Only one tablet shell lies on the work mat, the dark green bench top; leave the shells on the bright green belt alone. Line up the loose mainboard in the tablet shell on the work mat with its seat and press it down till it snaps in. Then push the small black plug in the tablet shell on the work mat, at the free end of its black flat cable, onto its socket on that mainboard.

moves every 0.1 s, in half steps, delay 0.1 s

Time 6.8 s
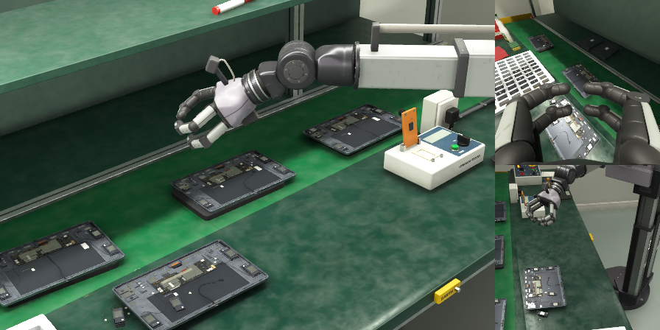C530 R466654558415552508505492600017t518483631i518516630m482516630r482484630e544623551

hold
hold
R500502500
R500506500e500506500
R500514500e500516500
R500524500e500526500
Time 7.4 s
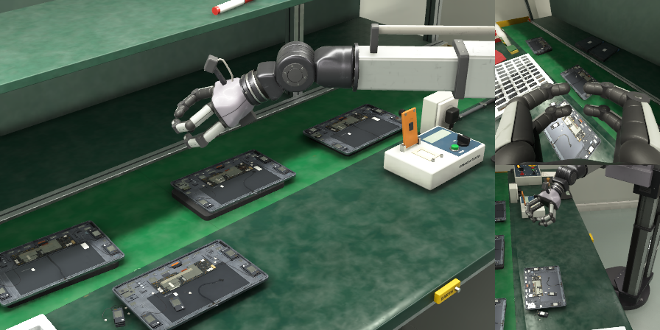C530 R466654558414551509506493600017t518483631i518516630m482516630r482484630e543623550

R498532501e500534500
R500540500e498538501
R500546500e498542501
R500552500e496544501
R500556500e496542501
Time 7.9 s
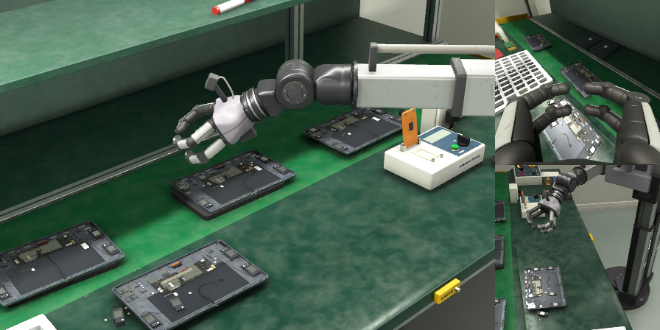C530 R466664558414551509506493600017t518483631i518516630m482516630r482484630e543632550

R500554500e496544501
R500548500e500544500
R500550500e500544500
R500550500e500544500
R500548500e500542500
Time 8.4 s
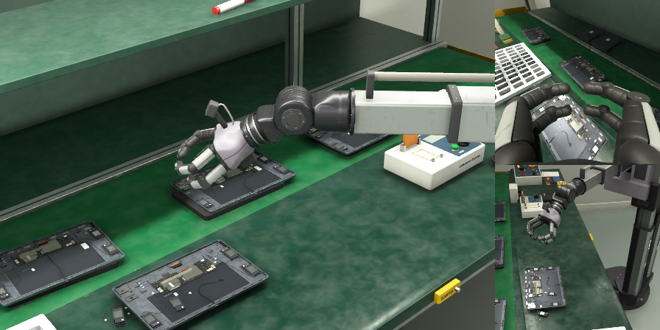C530 R466677558415552509506493600017t518483631i518516630m482516630r482484630e543645550

R500548500e500542500
R500548500e500544500
R500550500e500544500
R500550500e500544500
R500550500e500544500
